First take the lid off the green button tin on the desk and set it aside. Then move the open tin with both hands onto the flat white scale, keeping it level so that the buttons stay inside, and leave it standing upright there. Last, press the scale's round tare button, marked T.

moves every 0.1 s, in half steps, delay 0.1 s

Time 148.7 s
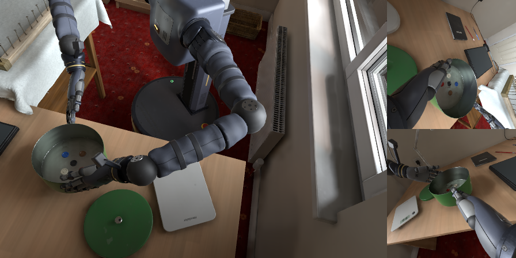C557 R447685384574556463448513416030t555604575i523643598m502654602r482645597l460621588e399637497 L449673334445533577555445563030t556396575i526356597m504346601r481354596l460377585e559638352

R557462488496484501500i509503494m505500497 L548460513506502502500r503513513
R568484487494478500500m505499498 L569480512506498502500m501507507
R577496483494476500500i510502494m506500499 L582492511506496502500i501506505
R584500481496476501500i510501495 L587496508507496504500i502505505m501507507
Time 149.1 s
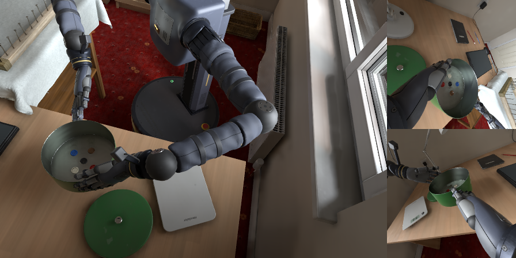C557 R455680382576555466453511413031t555604575i525644596m504654597r482645597l460621588e401634494 L461668332441533573551444566030t556396575i526357597m504347602r481355597l460377585e569643355

R588502482496476501500i510502494m504499502 L589494509507496504500i502506506m501507508r504512512
R588502482496476499500i509501496e521534450 L591496509505496503500
R588500482497476497500i508500498m504498504e524536448 L589496509505498503500m501507508
R590500480497476497500i508499500e523542450 L587496508505498503500e535560538
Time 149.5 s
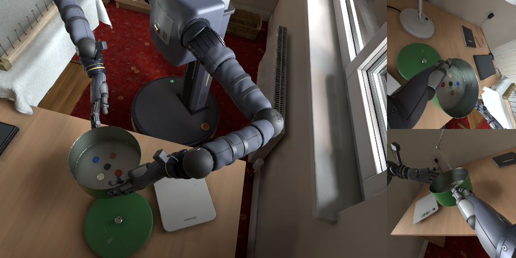C557 R470681379579554472462508408033t555604575i528646591m505657595r482645597l460621588e405635486 L480668330433533567544445571030t556396575i527357597m505347602r482355597l460377585e582661363

R592500481494476498500i507499501m504497506e523552450 L587496506505498503500m501507507e533548540
R591502483497478497500i506499502m504496506e520574454 L587498508505498503500m500506507r504513512
R590500480497478497500e523594452 L585498508505498503500m500507506
R590502480497478495500i504500501e530600450 L583496505505498503500m500506506
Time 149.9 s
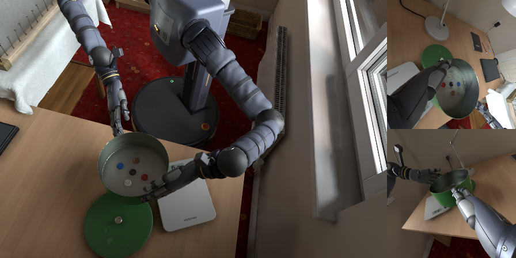C557 R487681374582553479473504404031t555604575i530644594m504656598r482645597l460621588e411643475 L503668327427533559535445575030t556396575i527357597m505347602r482355597l460377585e591675374

R588500480499478496500i504500501m504496505e538580450 L583496505507498504500i501506507m500507506
R590500480499476496500i503500501 L585498506507498506500r504513513
R590500480499476498500i502500501m505495506 L585498506505498505500
R584504481496476499500i502500501m505495506 L579498506505498505500i501506506m500508508
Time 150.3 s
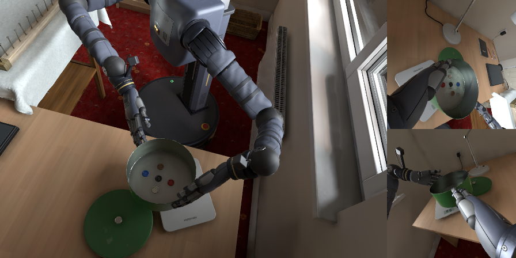C557 R500681370585550485481503402030t555604575i529643596m503655599r482645597l460621588e416651468 L520668325422533553529444578030t556396575i527356597m505347601r482354596l460377585e594680380

R571506483496474499500m506495507 L566500509505498505500i501505506r504514514
R559512487496476499500i502500501m506495506 L551508509505500505500i500506506
R554526489i502501500m507496505l500502497 L539524508505504505500m500508509
R552538493i501502498m507496504 L527536509i500507507e506512518
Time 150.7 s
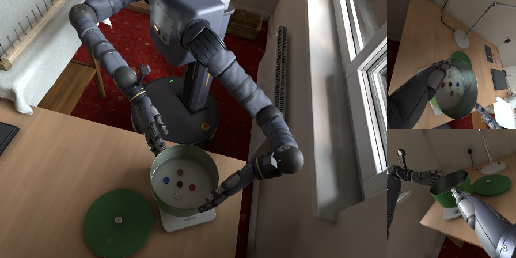C557 R512685367587549492490500400027t555604575i528640601m503651605r482645597l460621587e426660460 L536671323418533546522444580030t556396575i527357597m505347602r482354596l460377585e597685386

R538538496500488500500i501502497m508498502 L512538511i500506505m500507508r504515514
R525528500i501504496 L496530514r504516514
R518514503i502505494m510497503 L488516515r504515514
Rm511497503 L488502515505510505500m499507507r504516514
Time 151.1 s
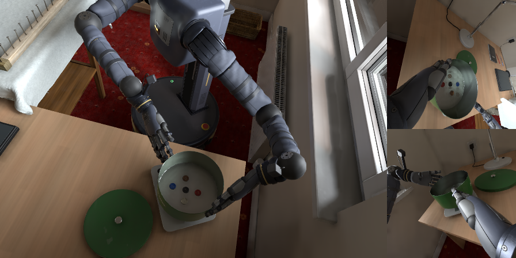C557 R515691366587549492490501400028t555604575i527641600m501653603r482645597l461621588e428664459 L539677322418533546522444580030t556396575i527357597m505347602r482354596l460377585e598687389

Ri501504495m511495504 Li500505506r504516515
Ri501504495m511495504
R515498504i500504495m512495504 Lr505516515
Ri500504495m512494505
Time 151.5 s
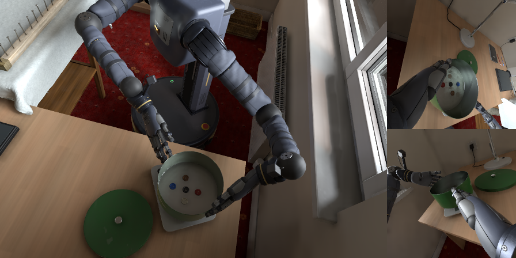C557 R515692366587548492490500400031t555604575i529644597m502655599r482645597l461621588e428664459 L539677322418533546522444580030t556396575i527357597m504347602r482355597l460377585e598687389

Ri499503496m512494505
Rm512494506
Ri499502497m512494507 Lm500506507
Ri499501497m513493507
Rm513493507 Lr506516514
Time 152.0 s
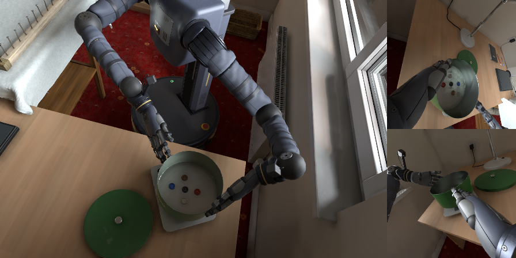C557 R515692366587549492490500400032t555604575i527646595m503655600r482645597l461621588e428664459 L539677322418533546522444580030t556396575i527357597m504347602r482355597l460377585e598687389

Ri500501498m513494506 Lm500507507
Ri500501498m514495505 Lr506516515
Ri500500499m514495506
Ri500501497 Lm500506505
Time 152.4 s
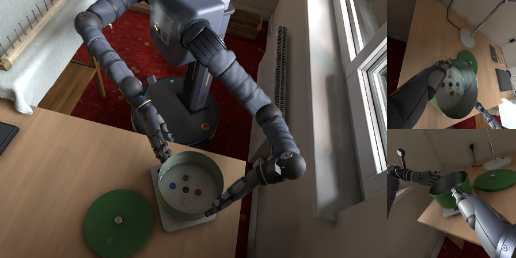C557 R515692366587549492490500400029t555604575i527643597m503652603r482645597l461621587e428664459 L539677322418534546522444580029t556396575i527357598m505347603r482355597l460377585e598687389

Ri500502496m514495504 Li500504505
Ri500502495m514496503 Lr505517516
Ri500503494m515497502 Lm499507507
Ri499503493m514496502l499502497 Li500503504
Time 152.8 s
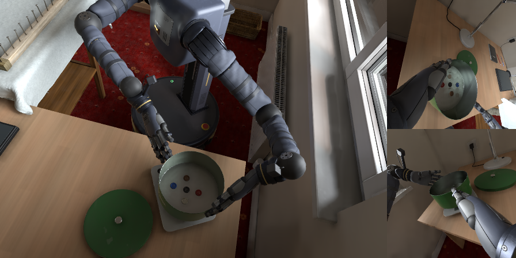C557 R515692366587549492490501400028t555604575i527643598m504650606r482645597l461621587e428664459 L539677322418534546522445580030t556396575i527357597m505347602r483354596l460377585e598687389

Ri500501498m514498500 L486498515
R518494503i500499503 Lm499507508r505519517
Ri500498505 Li499504504
hold
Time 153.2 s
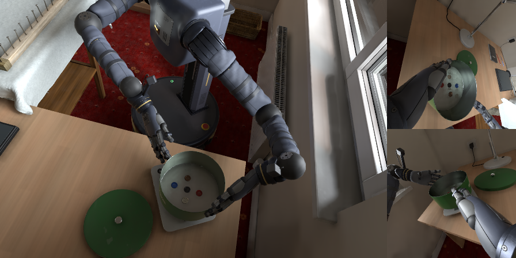C557 R515692366587549492490501400026t555604575i527645594m504645610r482645597l460621587e428664459 L539677322418534546522445580029t556396575i527357598m505347602r483353596l460377585e598687389

Ri500499501m514503495 Li499503502m498506506r504519517
R515496500m513504494 L485502510i499503502m498505506
R513500497m513507492 L483506508r504520517
R511502497m513510489 L484510504i500503503
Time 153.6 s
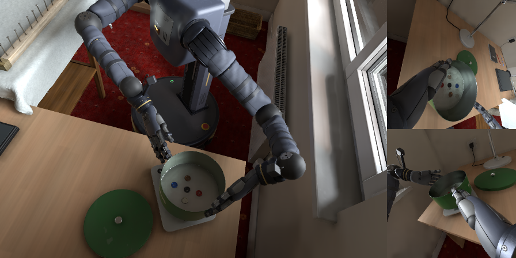C557 R515692366587549493491502400026t555604575i527643597m506645609r482645597l460621587e429665459 L539678322418534546522445581029t556396575i527358598m505347603r482354596l460377585e598687389

R509502496m512510488 L484512504i500504504m498504505r505521517
R511504499 L486512507m499505505r505520517
R514504502m511500498 L488510507m499504504
R513500505m510495506 L496506499m499503503r505516514
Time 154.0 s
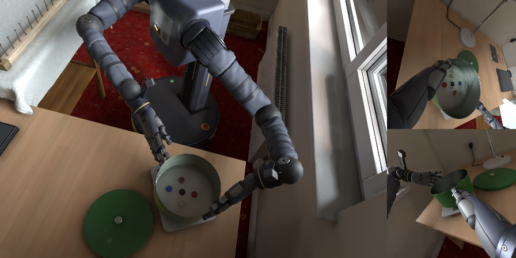C557 R514694364587549492490501400033t555604575i527643597m507661592r482645597l460621587e429667459 L538680320418533546523444580028t556396575i527358598m504348604r482358600l460377585e597687389

R510498511m509493509 L505500489m499504504
R501498519m508492511 L514498479m500504503r506513511
R493496527m507493508 L520496472i500498499m501497497r505513510
R482494537 L520494470i500497497m501494494
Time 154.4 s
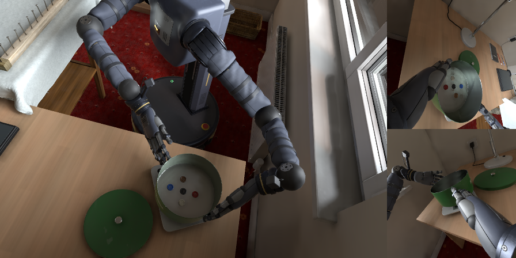C557 R514694366587549494492501400031t555604575i527643597m512656598r482645597l460621587e428668460 L540681317418532548525444579024t556396575i527362601m503353608r484365607l460377585e596686386

R475494541m497498502 L519494474i500496496r499497497
R480494528i499500500m493500501 L510496484t500500499r496487490
Rm493500501 Lr496487490
Rm492501500 Lr497491491
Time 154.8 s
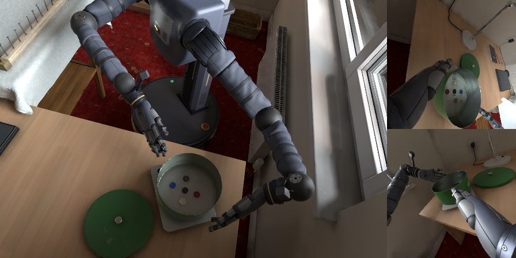C557 R509693373587549496495500400029t555604575i527643597m511653602r482645597l460621587e422668465 L544680312419530550527443578029t555396574i527357597m504347603r484364606l460377585e595682381

R501500502 Lr499494493
R499500502m497500500
hold
hold
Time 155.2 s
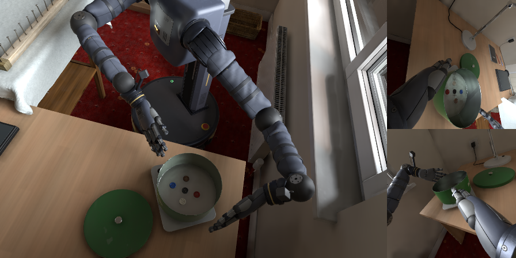C557 R510693373587549496495501400030t555604575i527643597m504654602r482645597l460621587e422668465 L544680312419530550527443578030t555396574i527357597m504347603r483356598l460377585e595683381

R496494507 L499488502497504497500
R492490516 L497474503491508496500
R483484526 L495458505484514492500
R474478535 L492448508478518488500
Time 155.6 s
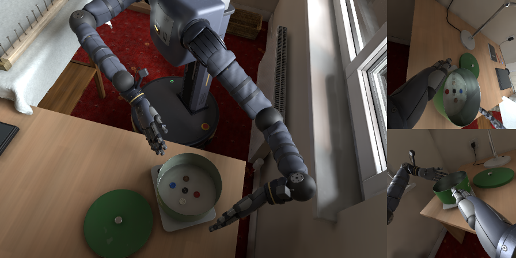C557 R509692375587549496496500400029t555604575i527643597m504653602r482645597l460621587e420667466 L544678312421533551528445579030t555396574i527357597m504347603r483356598l460377585e594681380

R468470541500502500500e462484535 L487442511474520487500e497464479
R464466544502504501500e457484545 L481444516474522487500
R457466545504512501500e457464545 L475456518475522485500
R453466544505518503500e456446548 L470472519475522485500
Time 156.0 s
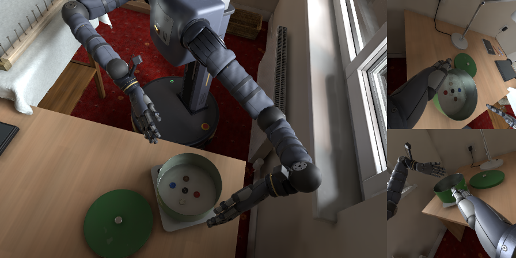C557 R501686384587549494492501400029t555604575i527643597m504653602r482645597l460621587e410661476 L541666315434551555536458583030t555396574i527357597m504347603r483356598l460377585e593673375

R452464541505518503500 L473484516474524487500
R452464541506518502500 L476492514474522487500
R452464539506518502500 L471498515474522487500
R452464539506516502500 L466502520474522487500
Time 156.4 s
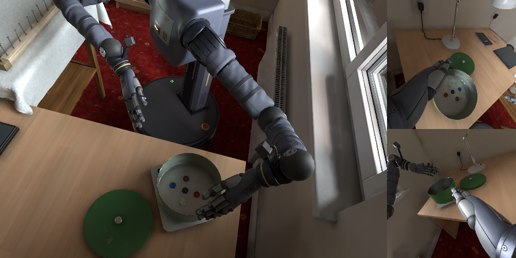C557 R492679391584551485480504402029t555604575i527643597m504653602r482645597l460621587e404655484 L537664318447566554545468583030t555396574i527357597m504347603r483356598l460377585e592672374

R458468534506514502500 L465504522475522485500
R463474530503512503500 L465506522475522485500
R474482522503510503500 L463506521474522487500
R482486514502506501500 L461506523474522487500
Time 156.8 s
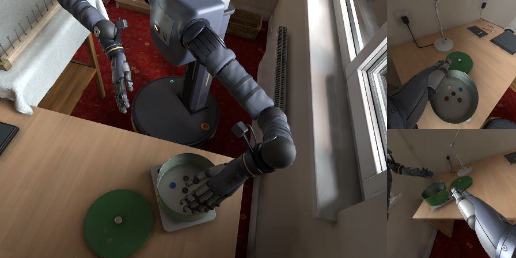C557 R482672399581554476468507406029t555604575i527643597m504653602r482645597l460621587e398650496 L529666322466582546557479579030t555396574i527357597m504347603r483356598l460377585e591671373

R492492506 L460506525474522487500
R497498503 L463506523474522487500
L463506523474522487500
L462508525475522485500
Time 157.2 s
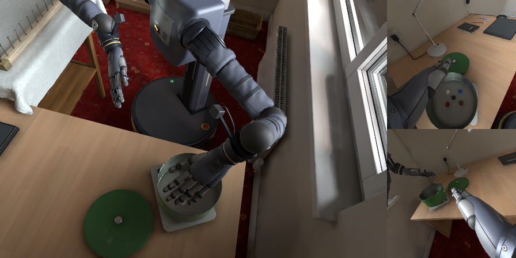C557 R480671400581554475466508406029t555604575i527643597m504653602r482645597l460621587e398649497 L522667326479591536567487573030t555396574i527357597m504347603r483356598l460377585e591670372

L462508525474522487500e499486496
L462508525474522487500
L462506525474522487500
L462508525474522487500
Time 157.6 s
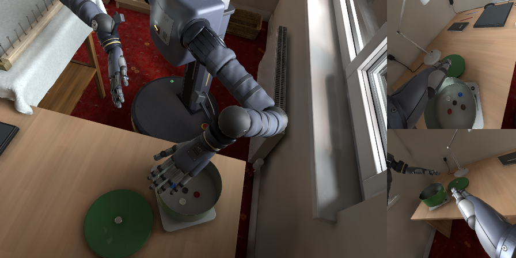C557 R480671400581554475466508406029t555604575i527643597m504653602r482645597l460621587e398649497 L514669332495598517578493562030t555396574i527357597m504347603r483356598l460377585e590667370

L465508524474522487500
L465508524475522485500
L462508525475522485500
L462510525474522487500
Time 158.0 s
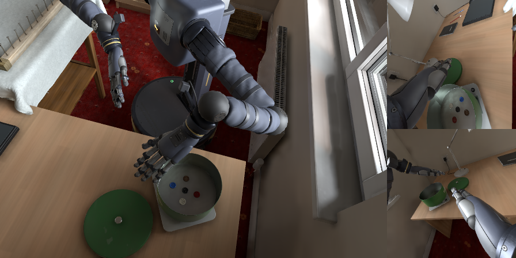C557 R480671400581554475466508406029t555604575i527643597m504653602r482645597l460621587e398649497 L507671336508600498587494549030t555396574i527357597m504347603r483356598l460377585e588664368

L467510524476522488500
L469508523478520488500
L475506518482516491500
L482504512487510495500
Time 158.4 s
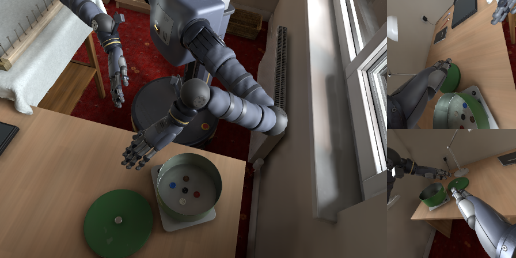C557 R480671400581554475466508406029t555604575i527643597m504653602r482645597l460621587e398649497 L500673340515597479593493536030t555396574i527357597m504347603r483356598l460377585e585660365

L492502506
L498500501500502500500
L500500500
L500500500500500500500
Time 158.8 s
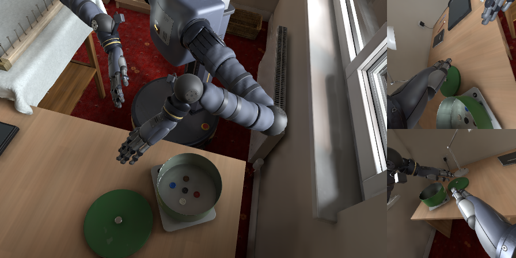C557 R480671400581554475466508406029t555604575i527643597m504653602r482645597l460621587e398649497 L498673341516596475594493534030t555396574i527357597m504347603r483356598l460377585e585659365

hold
hold
Lt502504504i497507508m500508507r500501502
Lt501515510i491536526m499542523r500521516l500508507
Lt493528513i490568530m500589508r504573519l505542519
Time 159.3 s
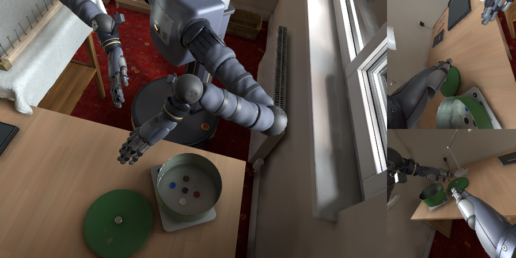C557 R480671400581554475466508406029t555604575i527643597m504653602r482645597l460621587e398649497 L498673341516596475594493534021t556402580i522369609m504363615r483362604l460380587e585659365

Lt480539508i495580516m502592469r507597483l514575500
Lt469544496i499554502m503558452r506572453l516568470
Lt477531496i501524497r503528456l504537460
Lt487516497i500506499m501503490r501504481l504508475
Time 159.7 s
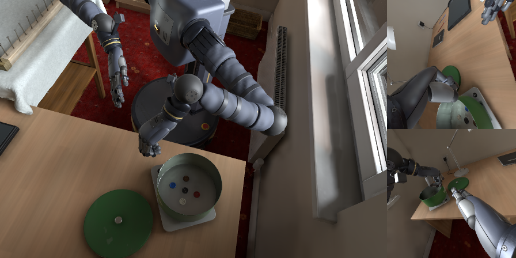C557 R480671400581554475466508406029t555604575i527643597m504653602r482645597l460621587e398649497 L498673341516596475594493534000t527450583i517446626m506456580r490460574l475461570e585659365

Lt495505498i500503499m500501494r500501493l503500491
L500502500t497503497i500505498m500500496r500500495l502500496
L502514501495504497500
L504530501489508493500t499501499i501504499
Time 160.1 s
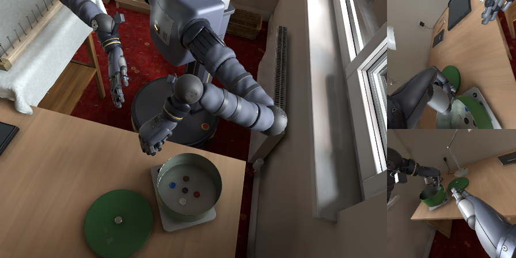C557 R480671400581554475466508406029t555604575i527643597m504653602r482645597l460621587e398649497 L498674341516595475594493533000t522455581i517451625m506456575r490460567l478461561e585660365

L506552502484514492500
L508568500478520488500
L510576501476522488500i500499500e522542526
L510576501476522488500e521540528
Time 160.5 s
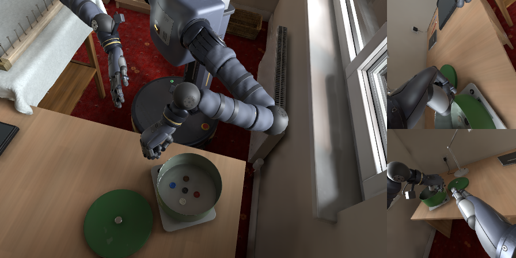C557 R480671400581554475466508406029t555604575i527643597m504653602r482645597l460621587e398649497 L500686341519590460597489523000t521456580i518454624m506456574r490460566l478461560e588663368

L509568498482516491500e521536528
L509558496491508496500e514538526
L509546496496502499500e510534523
L507536496
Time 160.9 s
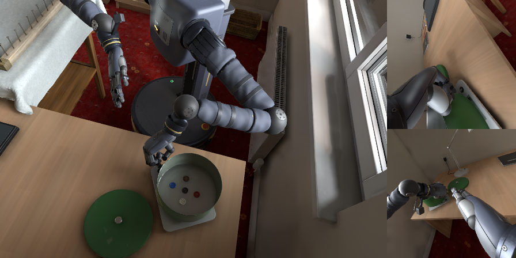C557 R480671400581554475466508406029t555604575i527643597m504653602r482645597l460621587e398649497 L502700339520584449598486516000t521456580i518452624m506456574r490460566l478461560e593673375

L502526499
L500520500
L500512500i499496502
L502506501i499496502
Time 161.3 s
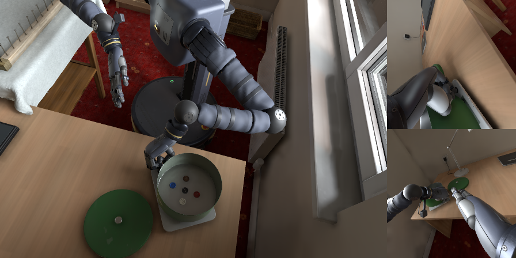C557 R480671400581554475466508406029t555604575i527643597m504653602r482645597l460621587e398649497 L502704339520583448598487516000t521456580i518454624m506456574r490460566l478461560e593674376

L499492502i499497501
L495474503i500498501
L484444504
L477422508
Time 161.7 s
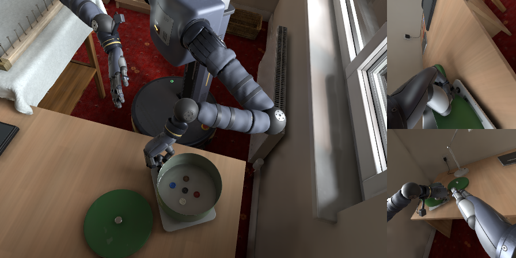C557 R480671400581554476466508406029t555604575i527643597m504653602r482645597l460621587e398649497 L502700339520584449598486516000t521456580i517453624m506456574r490460566l478461560e593674375

L465412507
L455414505
L453418506
L455422505
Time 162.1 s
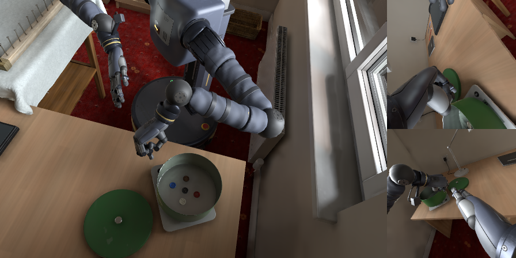C557 R480671400581554475466508406029t555604575i527643597m504653602r482645597l460621587e398649497 L494682341520583449598486516000t521456580i517452625m506456574r490460566l478461560e584663365

L466440503
L477460502
L489480501
hold
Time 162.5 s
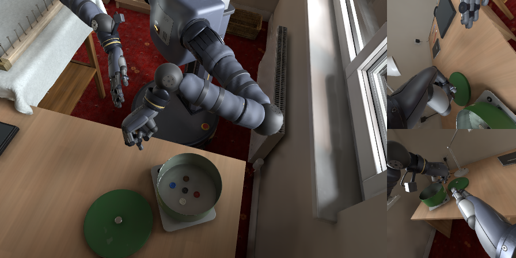C557 R480671400581554475466508406029t555604575i527643597m504653602r482645597l460621587e398649497 L487671342520583449598486516000t521456580i517452625m506456574r490460566l478461560e576650359

L500500500
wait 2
Lt499500508i499492502m500500504r500500501
Lt498508529i499473504m499498520r500502513l500502505
Lt496532542i501460503m498477541r499490538l500500526
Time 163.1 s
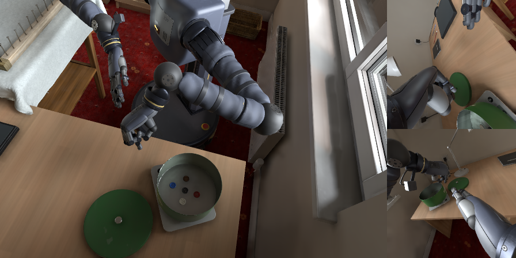C557 R480671400581554475466508406029t555604575i527643597m504653602r482645597l460621587e398649497 L487670342520584449598486516000t521456586i517448626m506457578r490461567l478462560e576649359

Lt495550532i503453498m498445543r498454553l497475545
Lt497544513i502467496m499449527r498438538l493445538
Lt498525500i503482496m500468507r499452514l495443515
Lt499510498m500485500l499465498
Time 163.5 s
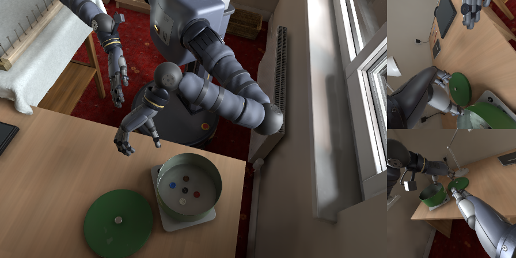C557 R480671400581554475466508406029t555604575i527643597m504653602r482645597l460621587e398649497 L487671342520584449598486516093t516508624i519397625m504403626r488405623l472414609e576649359

Lm500491499r500489498l501485495
Ll500492496
Lt500501500r500495499l499494497
hold
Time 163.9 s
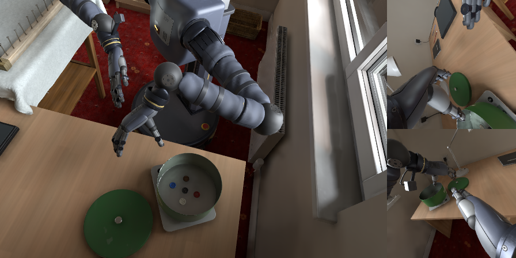C557 R480671400581554475466508406029t555604575i527643597m504653602r482645597l460621587e398649497 L487671342520584449598486516096t515512623i521394624m504394625r488394621l472398603e576649359

hold
hold
hold
hold
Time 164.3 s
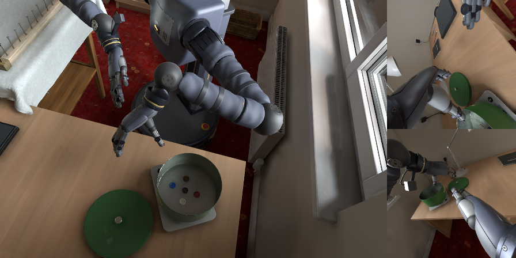C557 R480671400581554475466508406029t555604575i527643597m504653602r482645597l460621587e398649497 L487671342520584449598486516096t515512623i521394624m504394625r488393621l472395602e576649359

hold
hold
hold
hold
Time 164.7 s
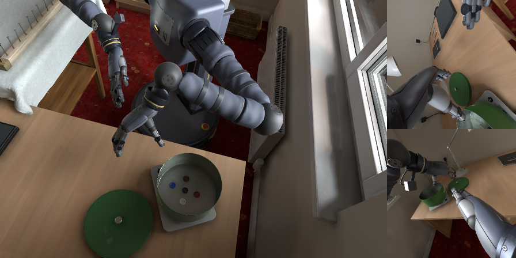C557 R480671400581554475466508406029t555604575i527643597m504653602r482645597l460621587e398649497 L487671342520584449598486516096t515512623i521394624m504394625r488393621l472395602e576649359

done
